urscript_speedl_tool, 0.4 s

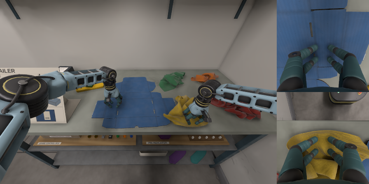R 297 495 340, 0 100 0, -100 0 -1, 23, tips 19 -20 131, 19 20 131, -19 20 131, -19 -20 131. L -155 492 457, 0 100 0, -100 0 -1, 23, tips 19 19 131, 19 -20 131, -19 -20 131, -19 19 131. Base. Camera 1330, 0 65 76, 100 0 0

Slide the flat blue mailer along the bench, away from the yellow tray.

speedl(in_tool([-0.001, -0.026, 0.000, 0.00, 0.00, 0.00]), a=5) # right
rq_move(193) # right
set_thumb([0.000, 0.000, 0.000]) # right
set_index([0.000, 0.000, 0.000]) # right
set_middle([0.000, 0.000, 0.000]) # right
set_ring([0.000, 0.000, 0.000]) # right
speedl(in_tool([0.001, 0.029, 0.000, 0.00, 0.00, 0.00]), a=5) # left
rq_move(192) # left
set_thumb([0.000, 0.003, 0.000]) # left
set_index([0.000, 0.000, 0.000]) # left
set_middle([0.000, 0.004, -0.003]) # left
set_ring([0.000, 0.000, 0.000]) # left
set_base([0.000, 0.000, 0.000])
